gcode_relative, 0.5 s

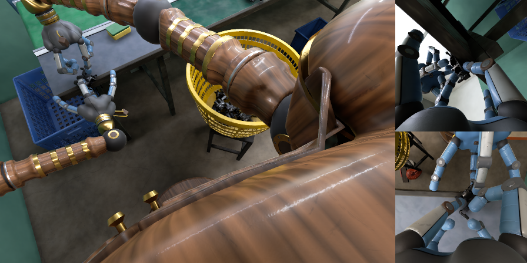R 773 36 796, -32 -3 -95, 64 73 -24, 15, tips 0 0 179, 34 0 132, 0 34 132, -34 0 132. L 732 74 764, 100 0 0, 0 0 -100, 18, tips 0 19 177, 116 0 177, 0 -18 178, -116 0 177. Camera 87 -32 1379, 34 -23 -91, -56 -83 0

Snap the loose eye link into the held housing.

T1 G91 G1 X-0.7 Y0.0 Z-7.6 A0.0 B0.0 C0.0 S15.0
T2 G91 G1 X0.0 Y-0.1 Z0.0 A0.0 B0.0 C0.0 S3.6
